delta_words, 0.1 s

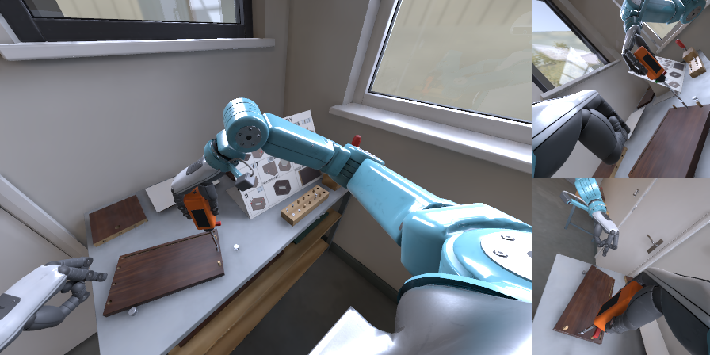R -147 309 260, -5 100 1, -100 -5 -7, 37, tips 12 17 128, 21 69 129, 3 69 131. L -319 362 140, 10 82 56, -14 57 -81, 0, tips 21 -44 80, 17 -48 125, 6 -43 74. Base. Head -35 39. Camera 1301, 0 63 77, 100 0 0

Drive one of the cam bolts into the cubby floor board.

R up 1 away 2 tipnear 1 close 15t501519498i500490498m501487496 L right 0t501499501i500500500m500500500
